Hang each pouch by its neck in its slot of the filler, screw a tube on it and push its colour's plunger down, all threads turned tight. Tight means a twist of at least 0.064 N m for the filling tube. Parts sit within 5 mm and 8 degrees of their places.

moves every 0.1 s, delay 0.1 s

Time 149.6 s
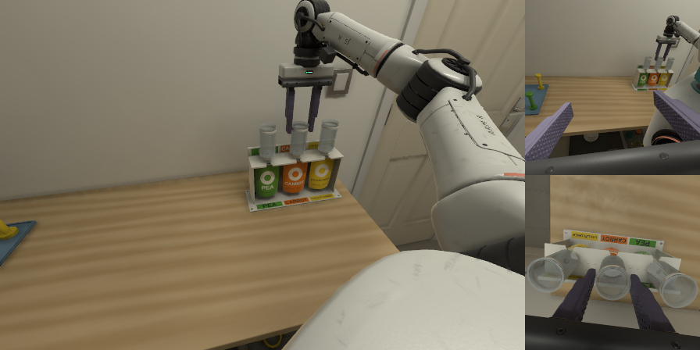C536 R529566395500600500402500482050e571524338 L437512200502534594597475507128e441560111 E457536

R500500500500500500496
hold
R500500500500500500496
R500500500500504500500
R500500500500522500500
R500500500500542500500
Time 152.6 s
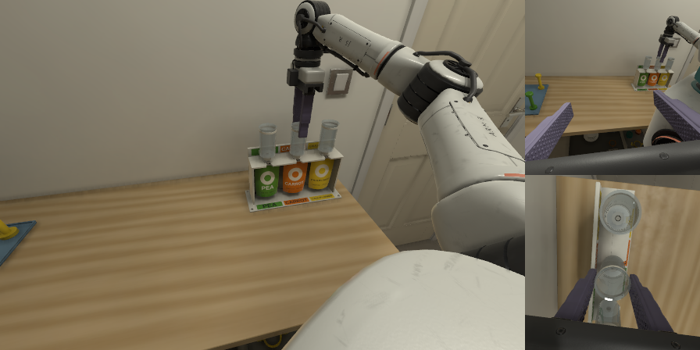C536 R529567395500600500496500400051e571524338 L437512200502534594597476507128e441560111 E457536

R500500500500532500496
R500500500
R500500500500502500500
R500500500500501500506
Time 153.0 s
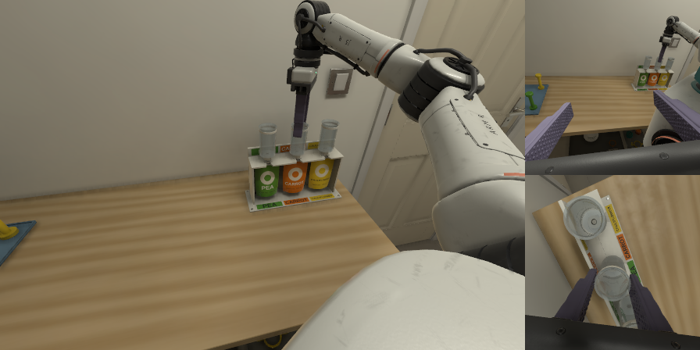C536 R529567395500600500468500405051e571523338 L437512200502534594597475507128e441560111 E457536

hold
R500500500500500500500
hold
hold
R500500500500500500512
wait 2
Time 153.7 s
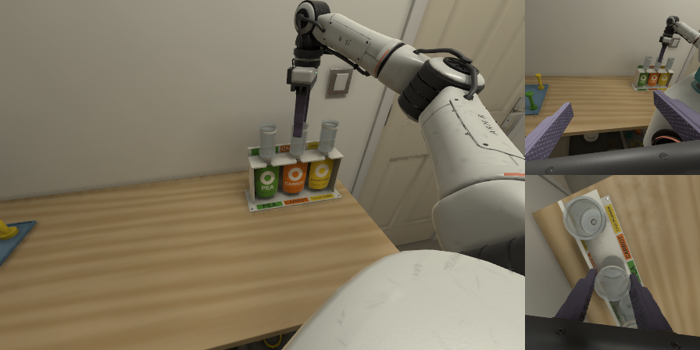C536 R529567395500600500468500405054e571523338 L437512200502534594597475507128e441560111 E457536

hold
hold
hold
hold
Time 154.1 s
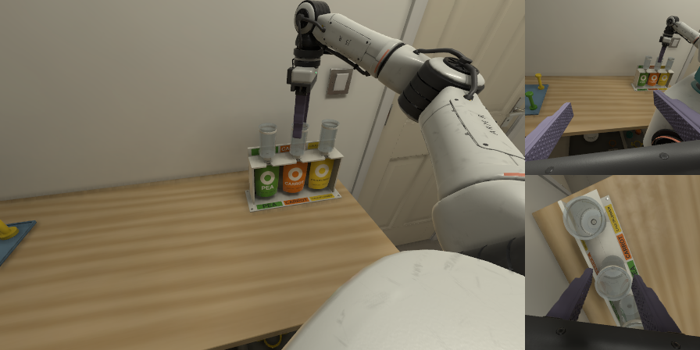C536 R529567395500600500468500405062e571523338 L437512200502534594597475507128e441560111 E457536

hold
R500500500500478500500
R500500500500457500500
R500500500500450500500
R500500500500449500500
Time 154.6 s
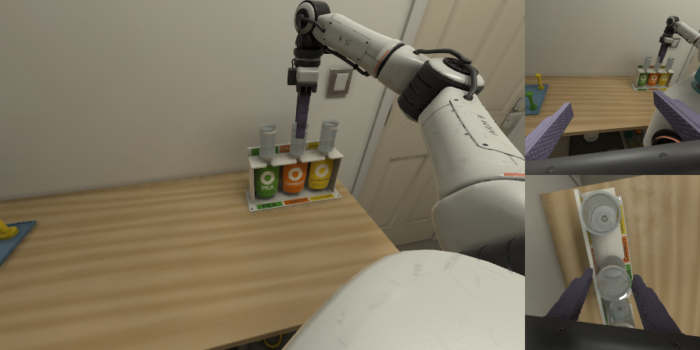C536 R529567395500600500508500400062e571524338 L437512200502534594597475507128e441560111 E457536

R500500500500449500500
R500500500500449500500
R500500500500449500500
R500500500501449500500
